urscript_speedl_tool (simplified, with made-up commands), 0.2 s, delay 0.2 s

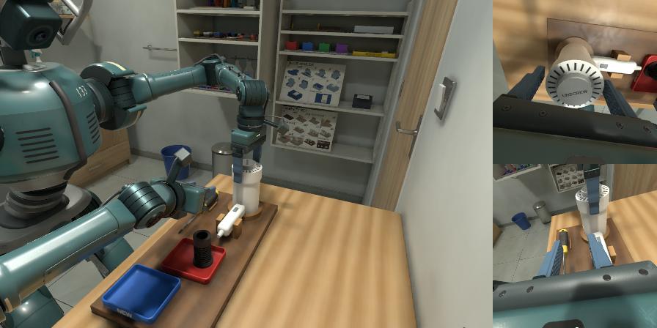R -93 342 583, 33 35 88, 93 1 -36, 41. L 15 353 705, -2 100 0, -48 -1 -88, 94. Base. Camera 508, 1 43 90, 100 -3 0

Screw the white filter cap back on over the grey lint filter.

right: speedl(in_tool([0.000, 0.000, 0.000, 0.00, 0.00, 0.00]), a=5)
right: rq_move(159)
left: speedl(in_tool([-0.002, 0.001, -0.180, 0.03, 0.03, 0.00]), a=5)
left: rq_move(37)
set_base([0.000, 0.000, 0.00])
